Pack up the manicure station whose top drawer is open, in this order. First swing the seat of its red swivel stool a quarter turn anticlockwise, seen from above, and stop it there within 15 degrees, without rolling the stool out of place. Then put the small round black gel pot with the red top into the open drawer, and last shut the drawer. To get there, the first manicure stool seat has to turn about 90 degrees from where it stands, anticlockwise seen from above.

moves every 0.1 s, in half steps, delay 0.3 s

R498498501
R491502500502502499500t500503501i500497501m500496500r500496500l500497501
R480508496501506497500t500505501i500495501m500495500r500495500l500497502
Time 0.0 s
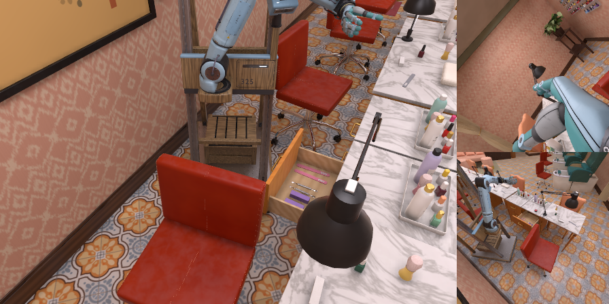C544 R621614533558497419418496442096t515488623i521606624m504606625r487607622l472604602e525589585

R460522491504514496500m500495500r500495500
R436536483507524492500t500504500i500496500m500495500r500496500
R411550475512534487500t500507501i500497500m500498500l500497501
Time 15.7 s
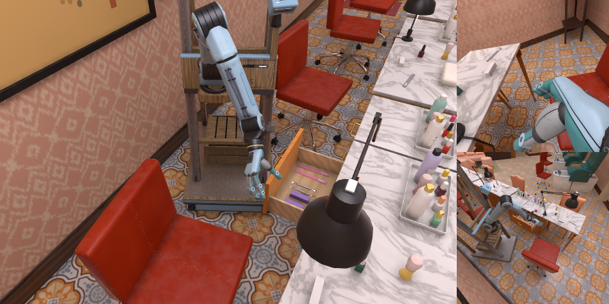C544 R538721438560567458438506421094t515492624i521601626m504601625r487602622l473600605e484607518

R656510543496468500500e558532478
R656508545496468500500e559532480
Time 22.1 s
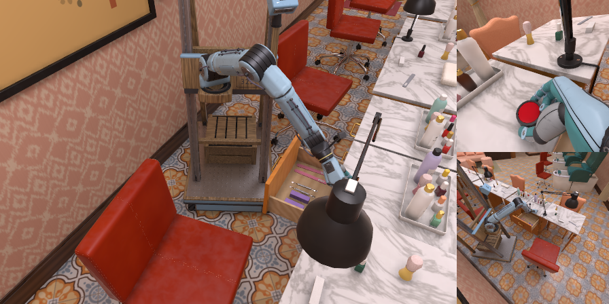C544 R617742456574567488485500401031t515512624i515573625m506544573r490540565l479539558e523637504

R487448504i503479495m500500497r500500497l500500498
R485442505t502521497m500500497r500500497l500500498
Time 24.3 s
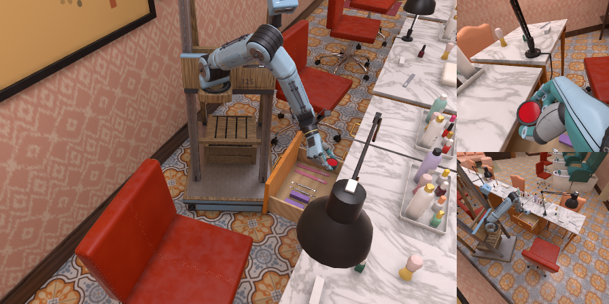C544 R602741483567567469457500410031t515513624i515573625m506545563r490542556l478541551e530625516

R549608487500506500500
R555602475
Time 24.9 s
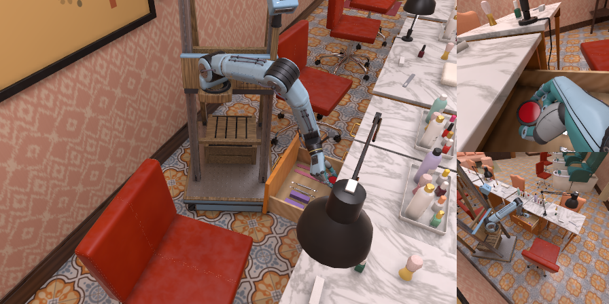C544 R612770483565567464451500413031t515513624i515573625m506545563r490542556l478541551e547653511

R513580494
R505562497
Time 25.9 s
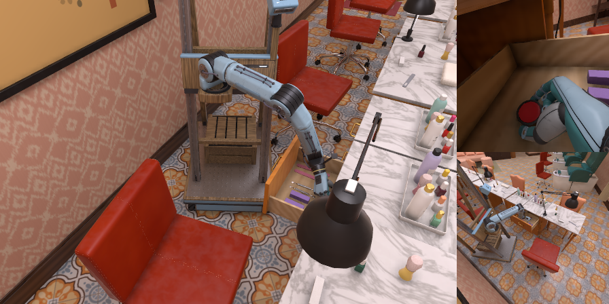C544 R619796480565567464451500413032t515512624i515574625m506545563r490542556l478541551e554680511

Rt500498500i500503500
Rt500494500i500509500m500499503r500499502l500499502
Rt500493500i500512500m500499507r500499504l501497503
Rt500496500i500508500m500498507l500498505
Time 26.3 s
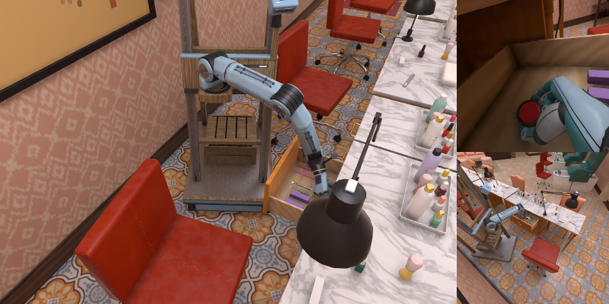C544 R618796480565567464451500413035t515510624i515576625m506545563r490542556l478541551e554680511

Rt500499500m500500506r500499506
Rt501502500m500500505l500500502
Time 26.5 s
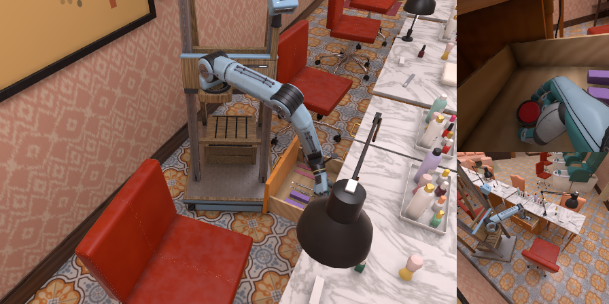C544 R618796480565567464451500413041t515507624i515581625m506544565r490542557l478541552e554680511

Rt500502500r500499505l501500502
Rt500501500r500500502
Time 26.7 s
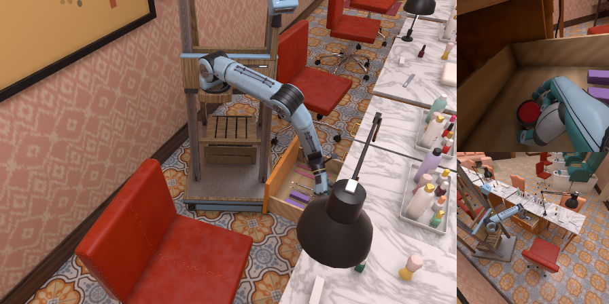C544 R618796480565567464451500413045t515505624i515587625m506543570r490541560l478539555e554680511

Rr500500502l501500502
Rl500500502
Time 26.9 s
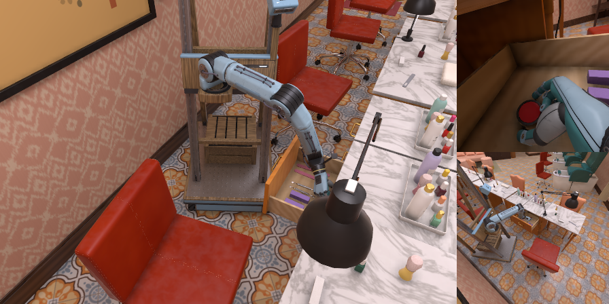C544 R618796480565567464451500413044t515506624i515587625m506543574r490540565l479539557e554680511

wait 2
R500490500
R498478501
R496454502
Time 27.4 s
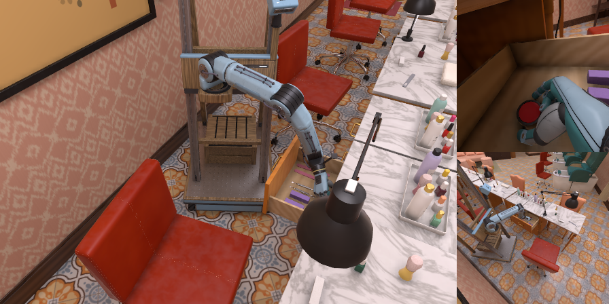C544 R618796480565567464451500413044t515506624i515587625m506543574r490540566l479539559e554680511

R494432505t500502500i500498500
R483408511t500505500i500495500
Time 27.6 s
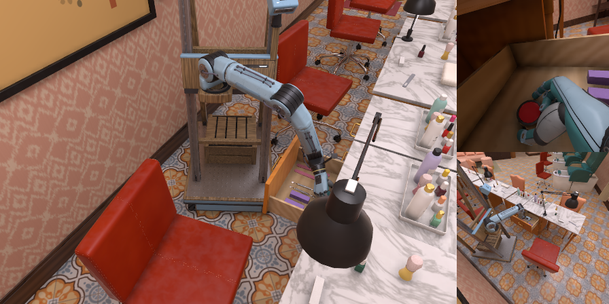C544 R619795480565567464451500413044t515506624i515587625m506543574r490540566l479539559e554680511

R470392517
R453380526t500505500i500495500
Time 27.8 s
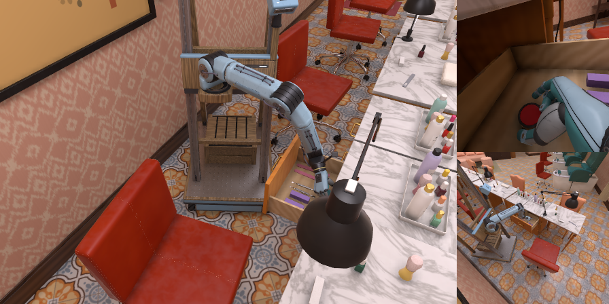C544 R618792480565567464451500413044t515506624i515587625m506543574r490540566l479539559e554678511

R438378537t500504500i500495500e453384501
R427384550500504500500i500495500
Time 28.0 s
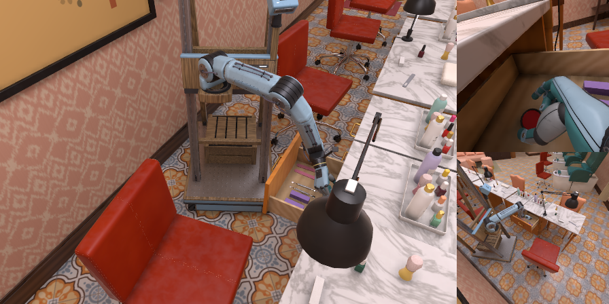C544 R616782481565567464451500413038t515510624i515583625m506543574r490540566l479539559e551667511

R423392561498512501500t500504500i500495500
R429404578500524500500t500504500i500495500
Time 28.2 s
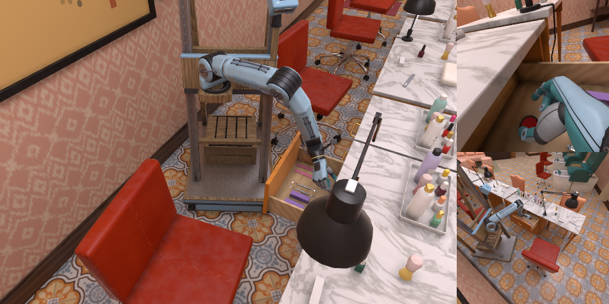C544 R613774483565567464451500413036t515512624i515581625m506543574r490540566l479539559e550662511

R439416588500538500500t500504500i500495500
R450428601500550500500t500504500i500495500
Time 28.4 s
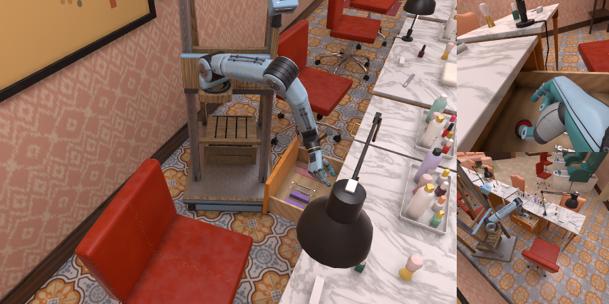C544 R607764487564567463450500413032t515513624i515578625m506543574r490540566l479539559e546652511

R460436609498560501500t500504500i499495500
R465440614498564501500t500504500i499495500
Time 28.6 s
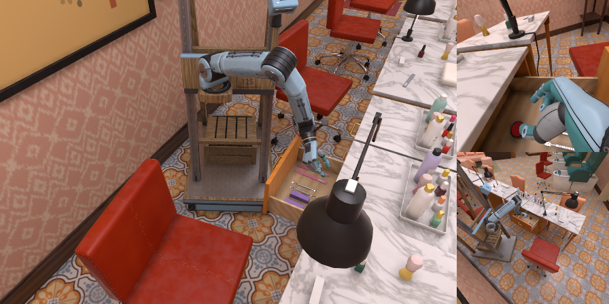C544 R601756493562567459444500417028t515516624i515575625m506543574r490540566l479539559e543644513

R463444614498564501500t500504500i500495500
R452454609500556500500t500504500i500494500
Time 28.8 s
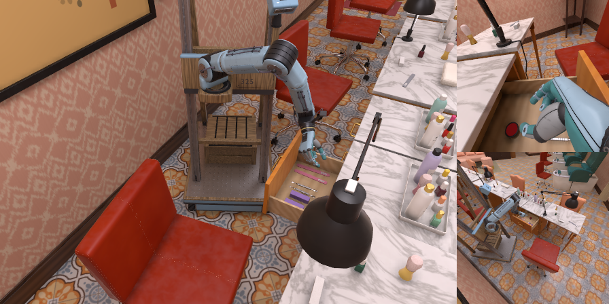C544 R595749503553567448429500429023t515519624i515571626m506543574r490540566l479539559e547638519

R437464603500546500500t500504500i500494500
R417480593500532500500t500504500i500494500
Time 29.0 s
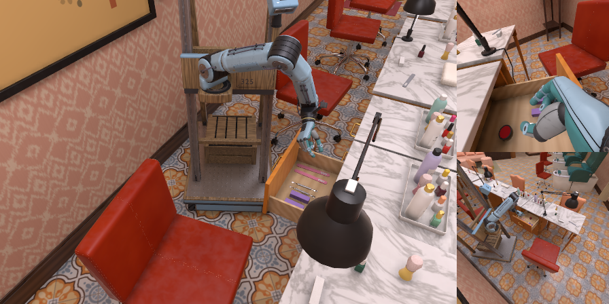C544 R593746510545567440420500440021t515521624i515569626m506543574r490540566l479539559e549637522

R402496582500520500500t500504500i501494500e511500513
R397516571t500504500i501494500e514514506
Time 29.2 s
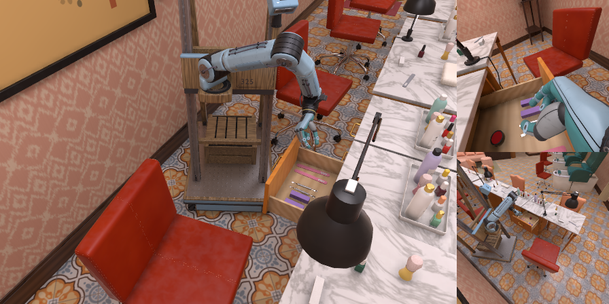C544 R588742518535567434411500453017t515523624i515566626m506543574r490540566l479539559e552636526

R402536560t500505500e523532502
R423560547t500505500i500497500e537556502
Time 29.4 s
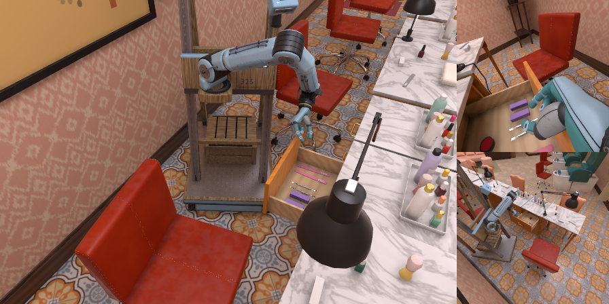C544 R581740526529567431408500461013t515525624i515562626m506543574r490540566l479539559e553635529

R444578532t500505500e544576498
R476582514t500505500e540582496
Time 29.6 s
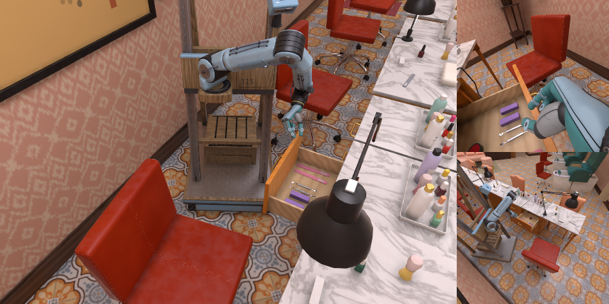C544 R572741532528567431407500463008t515527624i516558626m506543574r490540566l479539559e554635529

R502574499t500505500
R528554484t500501500
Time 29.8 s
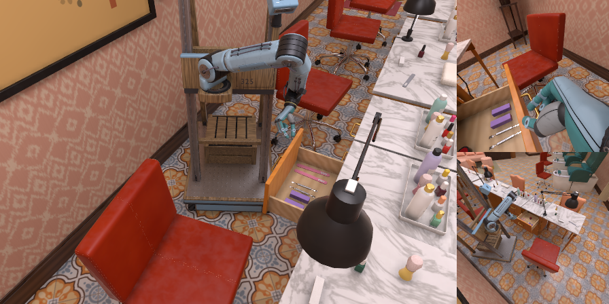C544 R565749536527567431407500464004t515531624i516557626m506543574r490540566l479539559e559642529

R547534474t500505499i501494498m500500499r500500499
R565516465t500502500i500500499m500500501r499500500
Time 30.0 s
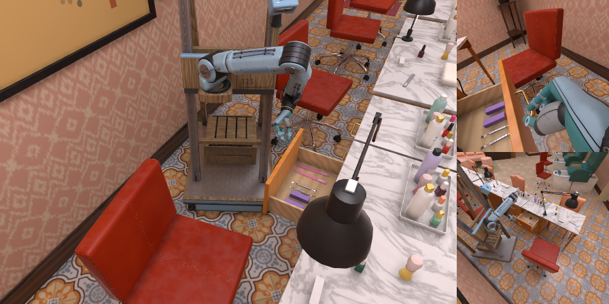C544 R564754536527567430407500464001t515534624i516556626m506543574r490540566l479539559e560646529

R581506455500500500500i500501500
R594502446m500500501
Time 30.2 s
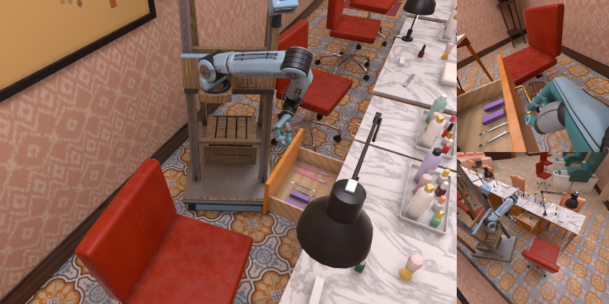C544 R566759535527567430407500464000t515535624i516556626m506543574r490540566l479539559e562651529

R605500441t501494502
R612498438t502493502r501500500
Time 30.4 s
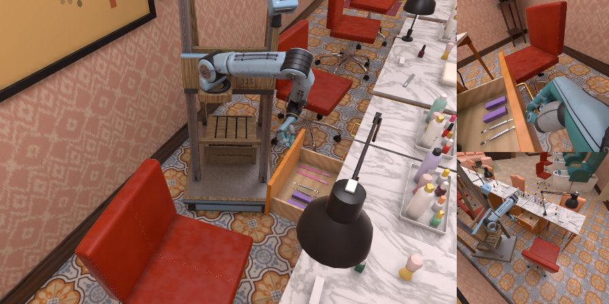C544 R572760532527567430407500464000t514542623i516555625m506543574r490540566l479539559e563652528

R615498436t502492503e505518497
R615498436t502491503
